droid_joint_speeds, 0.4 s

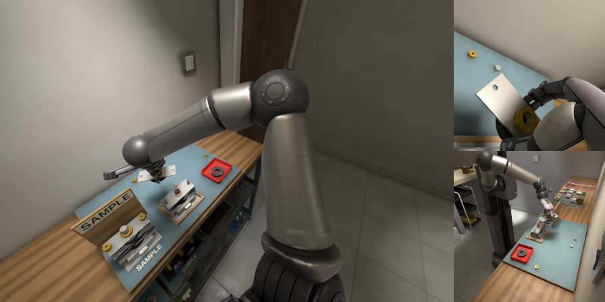R joints 145 29 35 111 88 57 -84, 524 -134 168, 0 0 -100, 90 -43 0, 49, tips 13 9 105, 20 71 105, 5 70 105, -9 36 47. Torso joints 764. Base. Camera 112 -59 583, 54 -51 -67, -69 -73 0

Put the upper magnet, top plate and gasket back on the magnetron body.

[0.27, 0.63, -0.20, 0.40, -0.16, -0.38, -0.97, 0.58, 0.000, 0.000, 0.000, 0.000, 0.000, 0.000, 0.000, 0.000, 0.000, 0.000, 0.000, 0.000, 0.000, 0.000, 0.000, 0.000]
